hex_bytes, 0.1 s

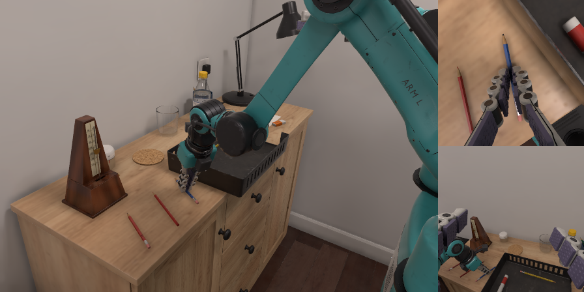R 207 117 919, -99 7 14, 15 29 94, 116. L -58 539 793, -21 93 31, 84 0 54, 6. Camera 562, 3 46 89, 100 -6 0

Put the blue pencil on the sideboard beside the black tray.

8008008008008008000008057F8800800800800AFE
